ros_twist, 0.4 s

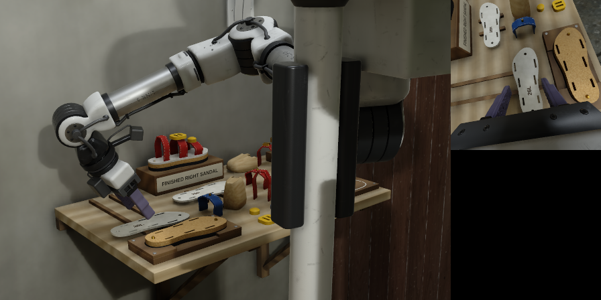R 711 159 890, 12 -53 -84, -98 -21 0, 62. Base. Camera -418 518 1328, 86 -43 -27, -45 -89 -3

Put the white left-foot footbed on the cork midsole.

twist: {linear: {x: -0.002, y: -0.002, z: -0.054}, angular: {x: 0.00, y: 0.00, z: -0.02}}
gripper: {position: 0.062}
cmd_vel: {linear: {x: 0.000, y: 0.000}, angular: {z: 0.000}}
